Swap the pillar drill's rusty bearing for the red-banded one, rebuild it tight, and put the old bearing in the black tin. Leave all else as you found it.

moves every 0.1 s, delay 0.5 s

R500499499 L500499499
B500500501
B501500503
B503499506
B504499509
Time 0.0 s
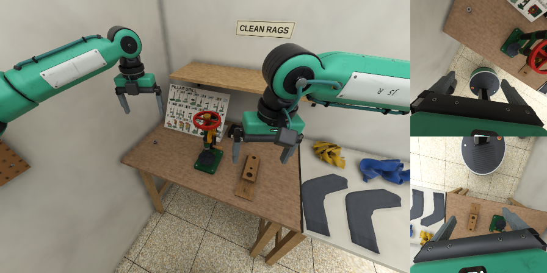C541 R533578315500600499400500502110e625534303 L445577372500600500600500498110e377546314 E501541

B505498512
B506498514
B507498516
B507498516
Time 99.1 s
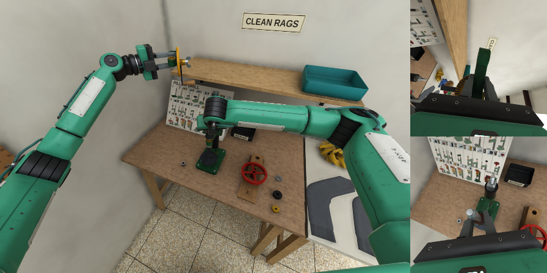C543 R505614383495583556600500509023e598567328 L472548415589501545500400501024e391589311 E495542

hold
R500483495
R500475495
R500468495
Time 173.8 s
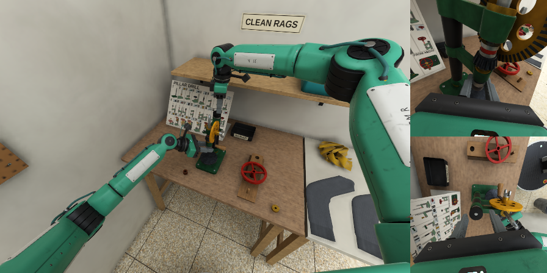C542 R518597399500600500483500401050e582530330 L508641384587542525527500404028e406629295 E495542

R519532481499483499500
R518533482500483499500
R517533482500483500500
R518535481500482500500
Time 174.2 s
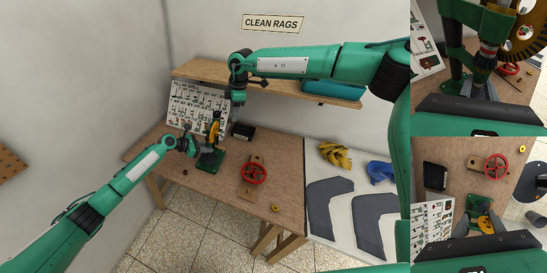C542 R532600386500600501502501400050e600528323 L507642384587542525527500404028e406629295 E495542

R519537481500483500500
R521539480500484500500e516516493
R522539479500486500500
R521538478500488500500
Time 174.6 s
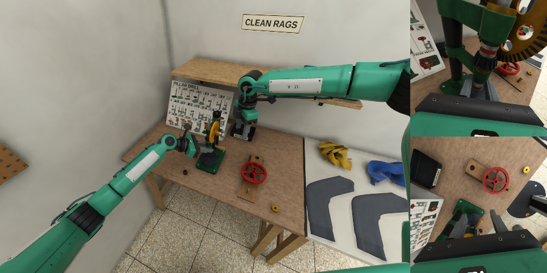C542 R540615377500600500528500404054e610534320 L507641384587542525527500404028e406629295 E495542

R520535480500490500500
R515527484500493500500
R509518489500496500500
R504508495
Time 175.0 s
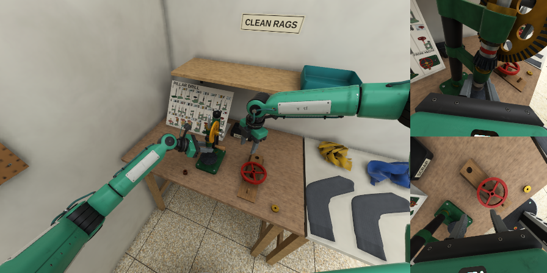C542 R547629370500600500550500413054e618542316 L507641384587542525527500404028e406629295 E495542

R501502498
hold
hold
hold
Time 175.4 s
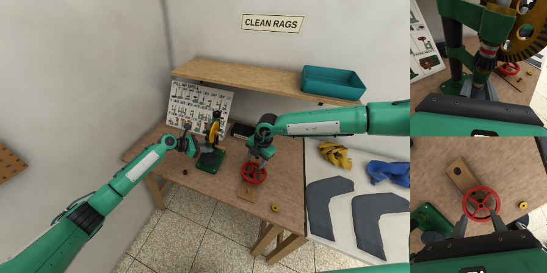C542 R557647361500600500565500424054e625549312 L507641384587542525527500404028e406629295 E495542

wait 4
R499499500
hold
R499499499
hold
hold
R499506500
R499514500
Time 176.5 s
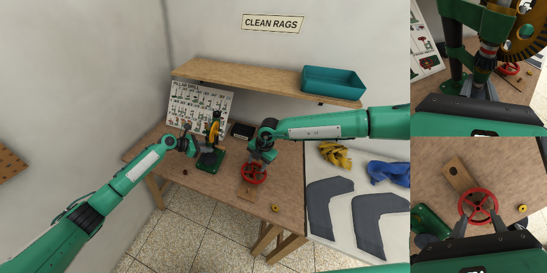C542 R558649360500600500566500425054e626550312 L507641384587542525527500404028e406629295 E495542

R499519500
R500520500500499500500
R500519499
R500516499e499518502
R500509499e501515500
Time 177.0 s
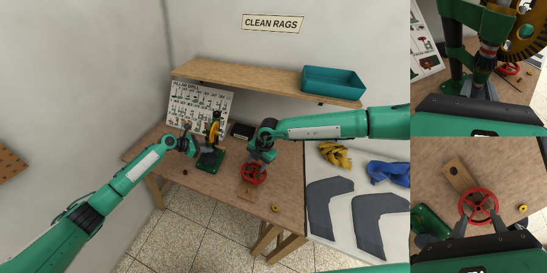C542 R558650360500600500566500425054e625550312 L507641384587542525527500404028e406629295 E495542

R500503499
hold
hold
R499498499500500500460
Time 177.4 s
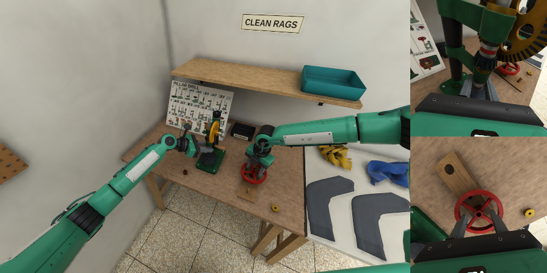C542 R558659360500600499566500425054e624555314 L507641384587542525527500404028e406629295 E495542

R500498499500500500460
R500499499501500500460
R500499499501500500490
R500499500500500499490
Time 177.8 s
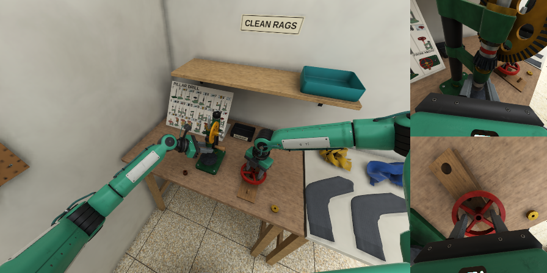C542 R558663360500600500566500425054e624559314 L507642384587542525527500404028e406629295 E495542

R500499500500500499490
R500499500500500500500
hold
hold
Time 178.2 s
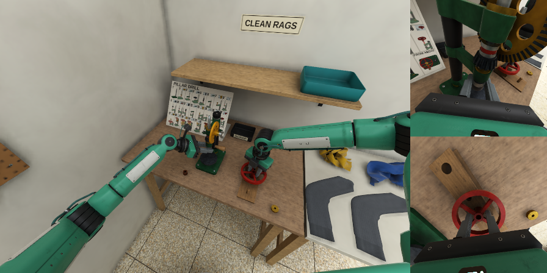C542 R558662360499600500566500425033e624559314 L507642384587542525527500404028e406629295 E495542

hold
hold
R500491499
R500481499
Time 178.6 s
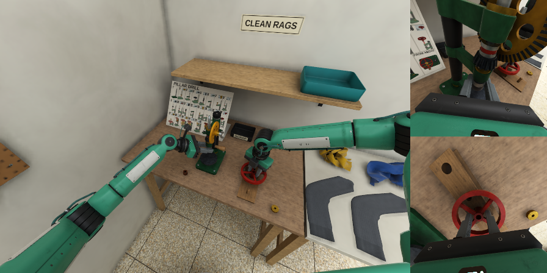C542 R558662360500600500566500425032e624559314 L507642384587542525527500404028e406629295 E495542

R498470499
R497462499500498500500
R492454500500494500500
R487450499500491500500e496476500
R481449500500488500500
R478451501500486500500
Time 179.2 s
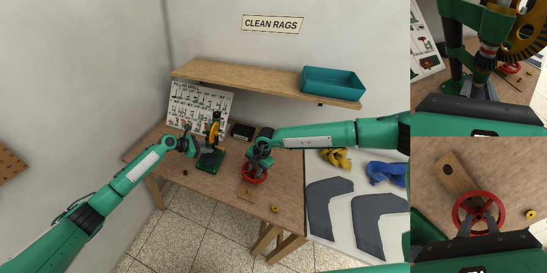C542 R558659360500600500566500425032e625558313 L507642384587542525527500404028e406629294 E495542

R476453502500484500500
R475455503500483500500
R476458504501482500500
R478462504501482500500
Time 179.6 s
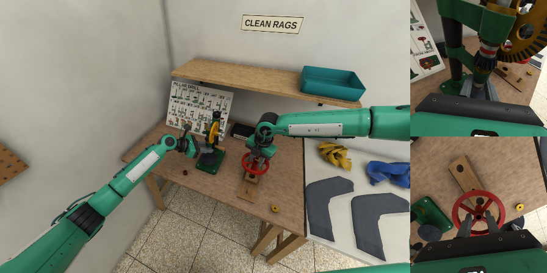C542 R555641360500600500572500431032e626549311 L507642384587542525527500404028e406629295 E495542

R479464505500482500500e481485509
R478466506500482500500e480485509
R477466508500482500500e479488510
R476466509500482500500e478489510
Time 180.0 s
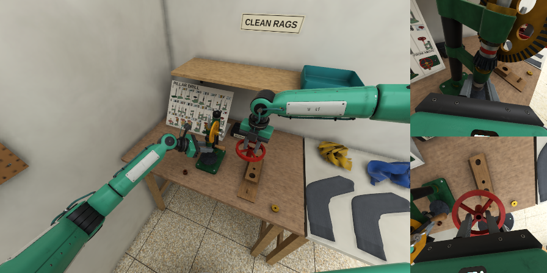C542 R546620361500600499586500449032e622540313 L507641384587542525527500404028e406629295 E495542

R475465512500483500500e474488511
R472464514501483500500e470488512
R468464516501483500500e466489513
R466465518500485500500e462490513
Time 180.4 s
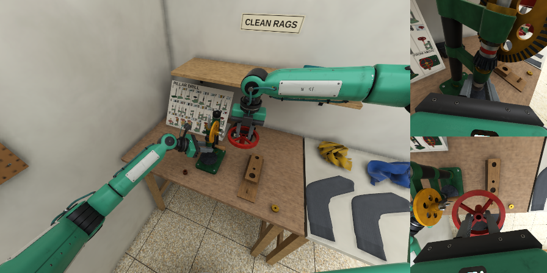C542 R536605364500600500597500475032e615534316 L507641384587542525527500404028e406629295 E495542

R464467519500487500500e459491512
R465471517501489500500e459493511
R472478512501493500500e466495508
R481486507500496501500e476498505
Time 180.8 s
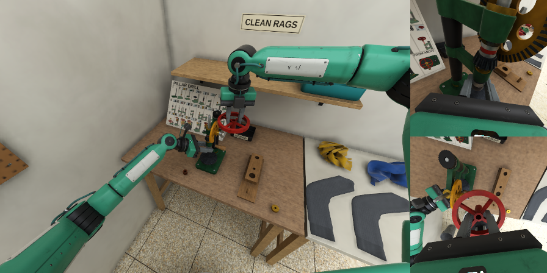C542 R525591370500600500600500502032e605528321 L507641384587542525527500404028e406629295 E495542

R491493502500498501500
hold
R501498499
hold
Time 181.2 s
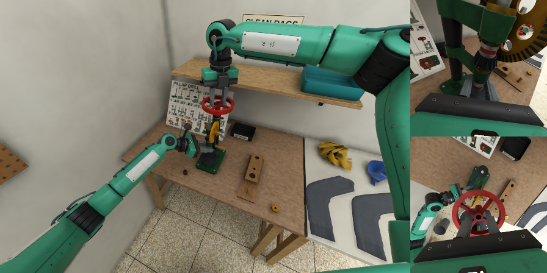C542 R510577378500600500597500523032e588524326 L507641384587542525527500404028e406629295 E495542

hold
hold
hold
hold
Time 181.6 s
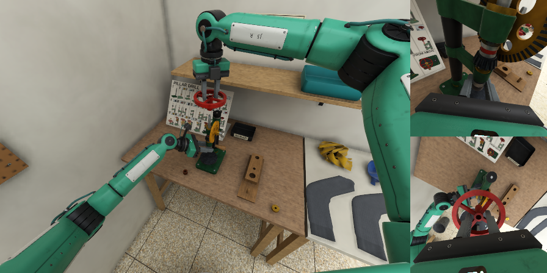C542 R505574380500600500596500527032e582523327 L507641384587542525527500404028e406629295 E495542

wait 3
R501499500
R501502502
R500505504
R499508504
R500508501
R500507499
R500505499
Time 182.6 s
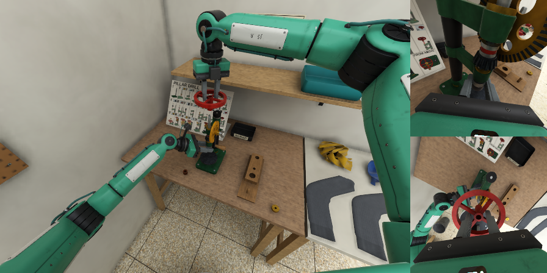C542 R505574381500600500596500526032e582523327 L507641384587542525527500404028e406629295 E495542

R500503499
R500503499
R501503499
R501504498
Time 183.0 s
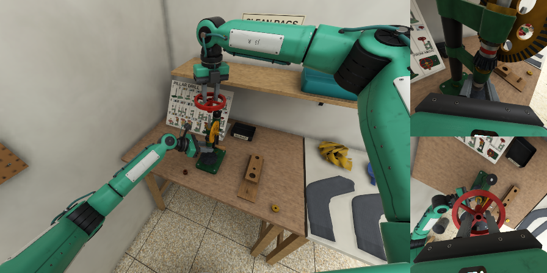C542 R505578382500600500596500526032e582525328 L507641384587542525527500404028e406629295 E495542

R500505498
R500505499
R500504499
hold
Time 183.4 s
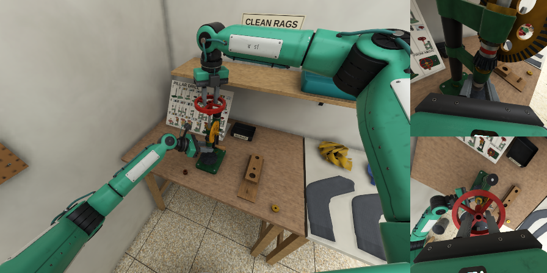C542 R505581383500600500596500526032e582527329 L507641384587542525527500404028e406629295 E495542

R500500498
hold
hold
R500500500
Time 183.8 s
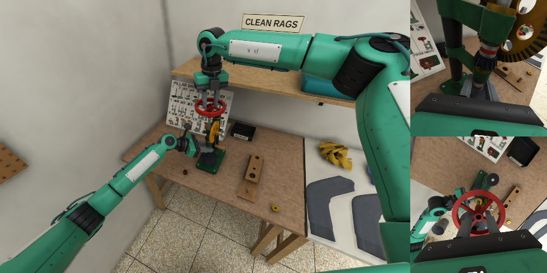C542 R505584383500600500596500526032e582528329 L507641384587542525527500404028e406629295 E495542

R499500502
hold
R498500500
R498500498501500500500
R498500497
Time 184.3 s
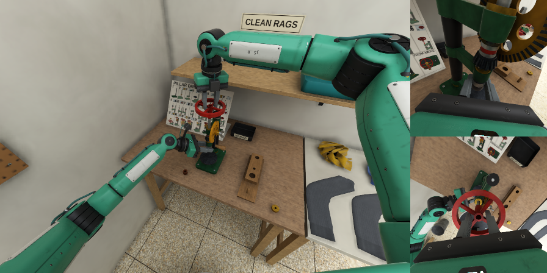C542 R505585383500600500596500526032e583528329 L507641384587542525527501404028e406629295 E495542

R498500496
R500497496
R502496496
hold
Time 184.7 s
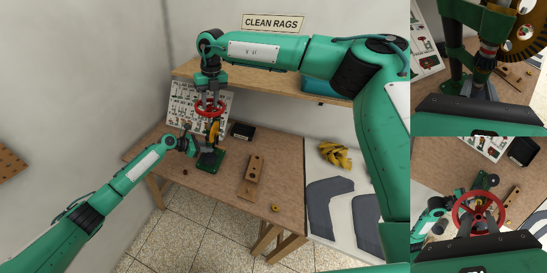C542 R505585383500600499596500526032e581529330 L507641384587542525527500404028e406629295 E495542

R503497497
R504497498
R504497499
R503497500
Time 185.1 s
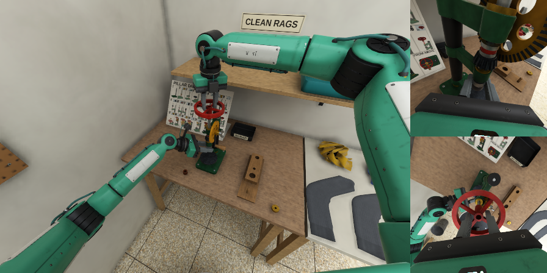C542 R505586382500600500596500527032e582528329 L507641384587542525527501404028e406629295 E495542

R502497501
R502497502
R500497502
R500497502
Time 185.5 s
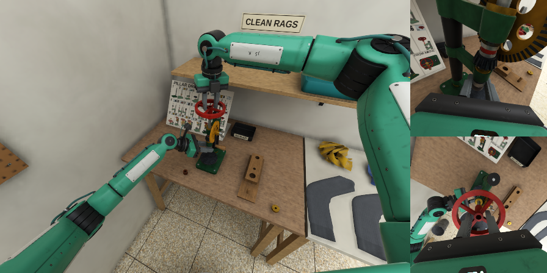C542 R506586382499600501596501527032e584528329 L507641384587542525527501404028e406629295 E495542

R500497500
R500497498
hold
hold
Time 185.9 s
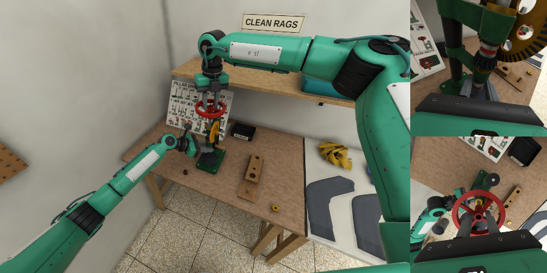C542 R506586383499600499596501527032e583529329 L507641384587542525527500404028e406628295 E495542

hold
R501505498
R501514498
R500521499
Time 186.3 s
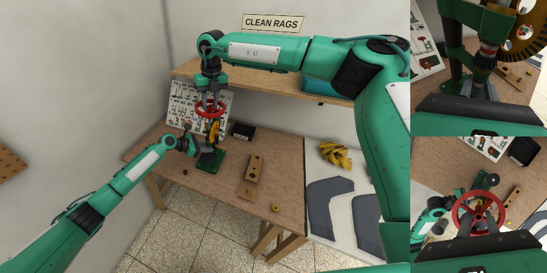C542 R505586383500600500596500527032e582529329 L507641384587542525527500404028e406629295 E495542

R500522499
R500519498
R500512498
R501505499
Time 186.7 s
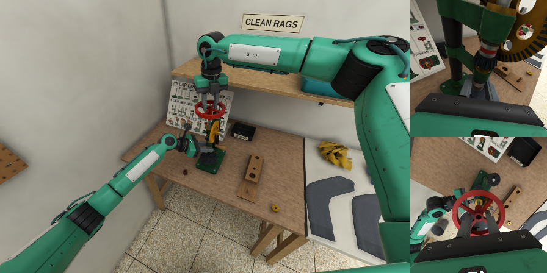C542 R505588382500600500596500527032e583529329 L507641384587542525527500404028e406629295 E495542

R501500499
hold
hold
R500500499
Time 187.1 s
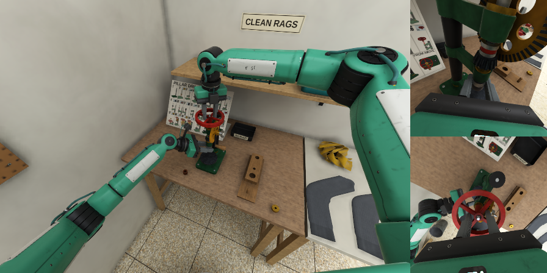C542 R505597382500600500596500527032e583534330 L507641384587542525527501404028e406629295 E495542

R500501499
hold
hold
R500503499500500500522
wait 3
R500494498
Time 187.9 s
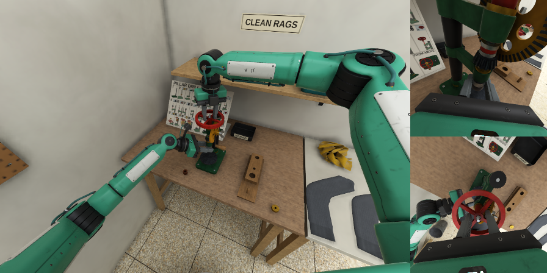C542 R505598383500600500596500527032e583535331 L507641384587542525527500404028e406629295 E495542

R501486498
R503482497500499500500e499490498
R506483494500497500500
R515486486500494500500
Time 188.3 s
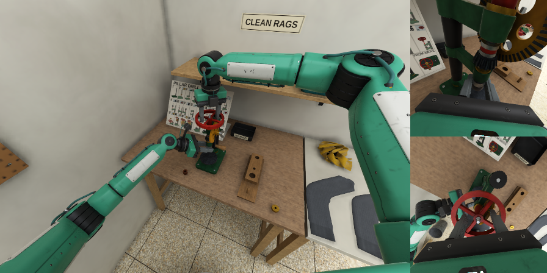C542 R505599382500600500596500527054e583535331 L507641384587542525527501404028e406629295 E495542

R528490475500491500500
R537496468500488500500
R540503465500484500500
R538512465500481500500
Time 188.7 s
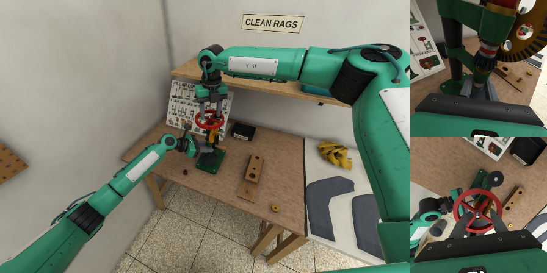C542 R506594382500600500596500528054e584533330 L507641384587542525527501404028e406629295 E495542

R536520467499479500500
R534527470499476499500
R531533472500474499500e532518484
R528537474500472500495e528520485
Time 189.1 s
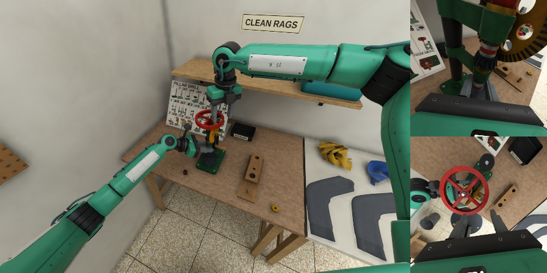C542 R518591371500600500591500542054e597530325 L507641384587542525527501404028e406629295 E495542

R526540476500470500500e524520486
R525541478500469499500e522522487
R524542478500468499500e520524487
R523542479499469500500e519521486
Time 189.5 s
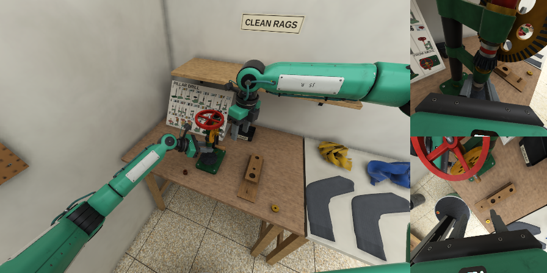C542 R533601357500600500571500570054e615536317 L507641384587542525527501404028e406629295 E495542

R524542479500470500500
R524541478500472500497
R525540477500475500500
R525539477500478499500
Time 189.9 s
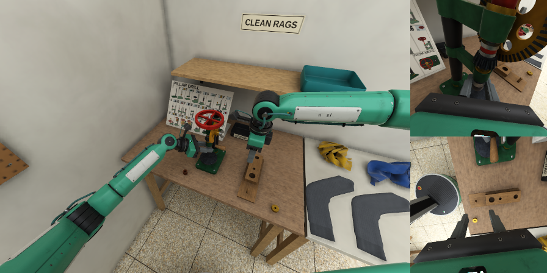C542 R545619347500600500533500595049e627544310 L507642384587542525527501404028e406629295 E495542

R526539476500480499500e516514481
R527537476500483500500e515510480
R527535475500485500500e516511477
R523529478500489500500e513511480
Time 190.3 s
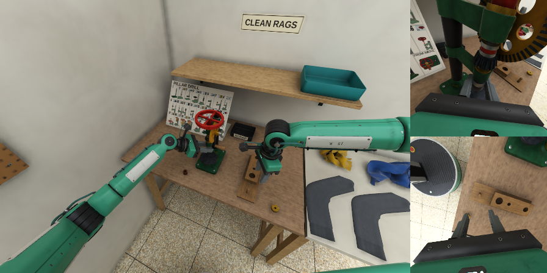C542 R555638337500600500489500599046e636554302 L507641384587542525527501404028e406629295 E495542

R517521484500493500500
R510511491500496499500
R503504496
R500500499
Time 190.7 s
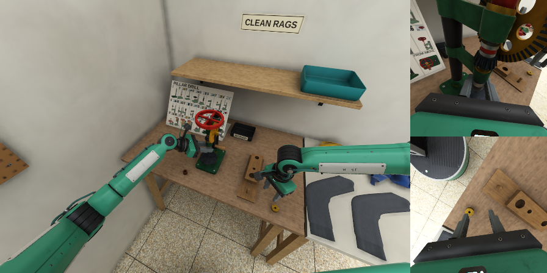C542 R567655327500600500461500592046e643560293 L507641384587542525527501404028e406629295 E495542

R499499500500500500500
hold
hold
hold
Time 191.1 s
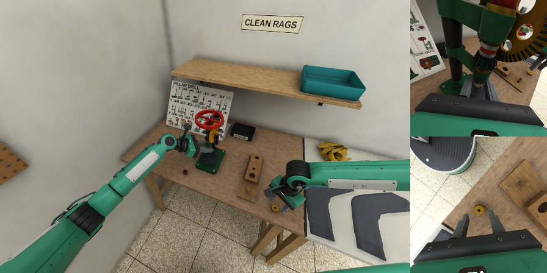C542 R574663321500600500452500587046e647563286 L507641385587542525527501404028e406629295 E495542

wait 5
R499505500500500500497
R499512501
R500516501
R499517500
R499516499
R500513499
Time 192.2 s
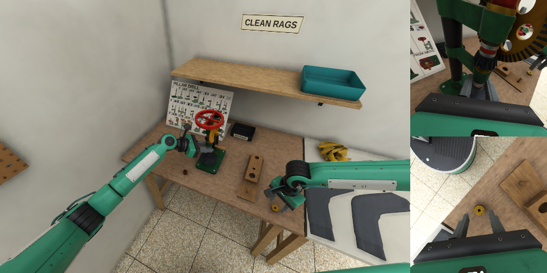C542 R574663321500600500451500587046e647564286 L507641384587542525527501404028e406629295 E495542

R499507499501500500497
hold
R499499499500500500500
hold
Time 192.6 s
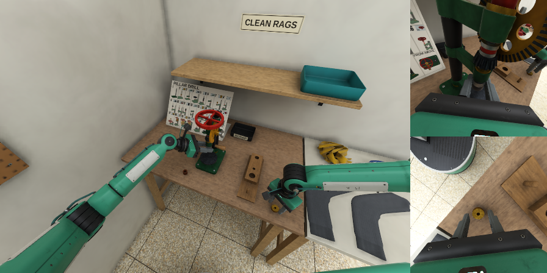C542 R573670322500600499451501587043e646566289 L507641384587542525527501404028e406629295 E495542

R500499500500500500460
hold
hold
hold
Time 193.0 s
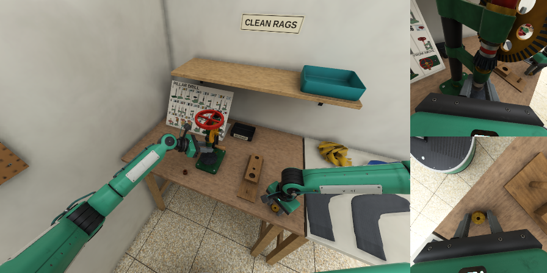C542 R573674321500600500451500587040e645568290 L507641384587542525527501404028e406629295 E495542

hold
hold
hold
hold
